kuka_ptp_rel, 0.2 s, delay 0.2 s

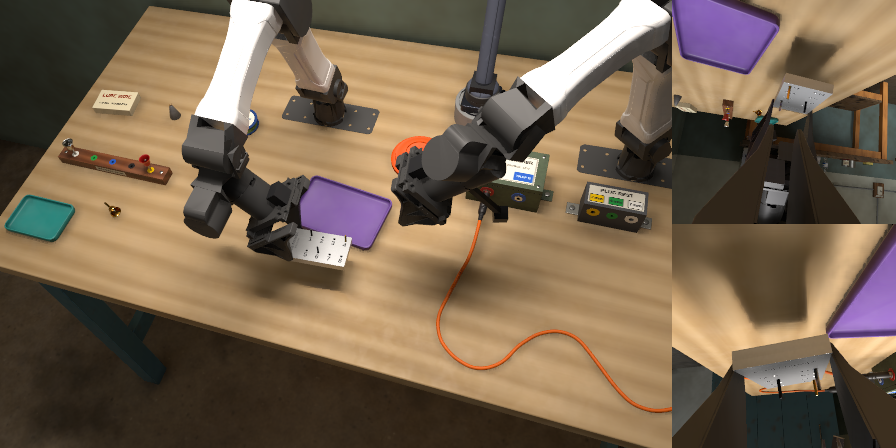R joints -3 21 92 72 51 -103, 415 -243 76, -4 63 -77, -99 -12 -5, 60. L joints 42 14 94 30 61 -31, 363 -54 145, 11 -75 -65, 99 12 3, 16. Camera 891 95 976, -49 -25 -83, -31 94 -10

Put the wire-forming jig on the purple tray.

R: PTP_REL {A1 4.94, A2 -4.30, A3 4.31, A4 -3.39, A5 -0.75, A6 7.47}
R: GRIP(55.2)
L: PTP_REL {A1 1.79, A2 2.88, A3 -3.23, A4 -0.24, A5 1.19, A6 1.41}
